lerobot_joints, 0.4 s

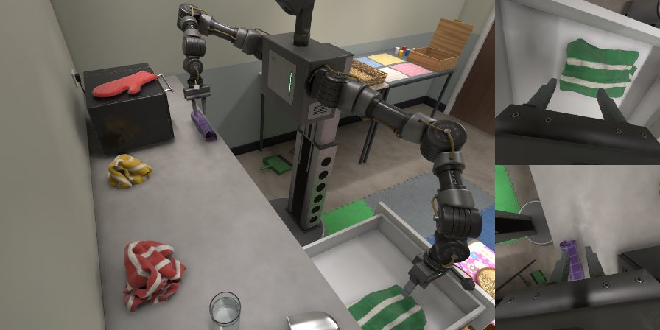R joints 114 32 -111 122 -63 13 91, 451 -162 1082, 0 17 -98, 100 0 0, 30. L joints 96 111 -125 64 -56 16 -43, 103 816 884, 15 0 -99, 99 0 15, 76. Torso joints 809. Camera 766 1016 1739, -33 -70 -63, -90 43 0
{"right_j1.pos": 113.8, "right_j2.pos": 31.5, "right_j3.pos": -110.5, "right_j4.pos": 122.1, "right_j5.pos": -62.6, "right_j6.pos": 13.1, "right_j7.pos": 91.1, "right_grip.pos": 27, "left_j1.pos": 96.4, "left_j2.pos": 111.2, "left_j3.pos": -124.6, "left_j4.pos": 64.1, "left_j5.pos": -56.4, "left_j6.pos": 16.0, "left_j7.pos": -42.7, "left_grip.pos": 69, "t1.pos": 809.3}

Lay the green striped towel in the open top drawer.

{"right_j1.pos": 114.0, "right_j2.pos": 31.6, "right_j3.pos": -110.4, "right_j4.pos": 122.2, "right_j5.pos": -62.7, "right_j6.pos": 13.3, "right_j7.pos": 91.2, "right_grip.pos": 27, "left_j1.pos": 108.8, "left_j2.pos": 107.6, "left_j3.pos": -143.9, "left_j4.pos": 55.6, "left_j5.pos": -50.8, "left_j6.pos": 18.6, "left_j7.pos": -43.4, "left_grip.pos": 69, "t1.pos": 807.5}
